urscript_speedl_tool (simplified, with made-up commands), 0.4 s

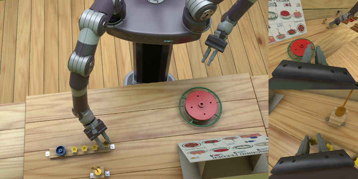R -164 1526 407, 45 72 -53, -76 0 -65, 28. L 322 1362 764, -48 45 -76, -84 1 54, 18. Base. Camera 1589, -2 91 41, 100 2 0

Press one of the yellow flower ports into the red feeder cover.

right: speedl(in_tool([0.104, -0.194, 0.010, 0.17, 0.00, -0.20]), a=5)
right: rq_move(255)
left: speedl(in_tool([-0.001, -0.001, -0.001, 0.00, 0.00, 0.00]), a=5)
left: rq_move(206)
set_base([0.000, 0.000, 0.000])
